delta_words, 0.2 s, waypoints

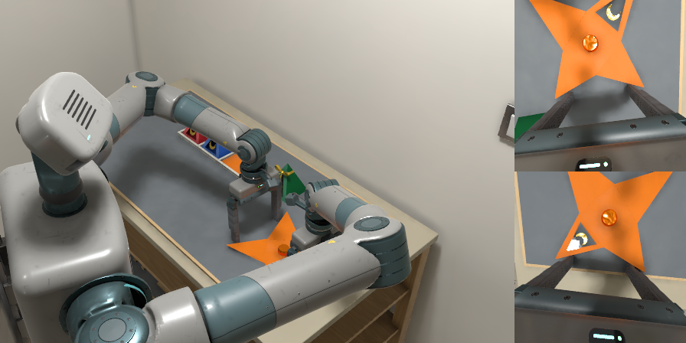R 151 1092 998, -4 100 4, 77 0 64, 128. L 15 1091 1161, 4 100 -4, -77 1 -64, 128. Base. Camera 1115, 1 61 79, 100 -2 0

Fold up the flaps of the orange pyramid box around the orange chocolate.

R left 3 up 1 away 1 tipaway 2 tipleft 2 L left 1 tipnear 2 tipright 1 B500500500
